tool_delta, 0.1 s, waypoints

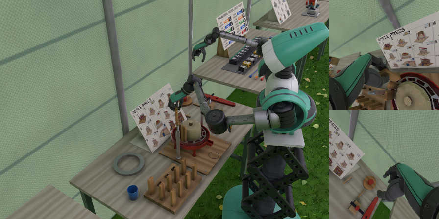R 195 917 1913, 0 100 0, -93 0 36, 27, tips 16 18 124, 15 77 125, 6 43 74, -10 40 66, -21 39 59. L 28 1021 1482, 0 100 0, 100 0 -9, 9, tips 15 -35 124, 24 -58 126, 6 -59 125, -10 -42 56, -22 -41 51. Base. Camera 1309, -2 57 82, 100 4 0

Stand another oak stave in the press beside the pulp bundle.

R500499500500500499499t500500500i500500500m500500500r500500500l500500500 L500500506500500500491t502484495i498509497m500506497r500500500l500500500 B500500500
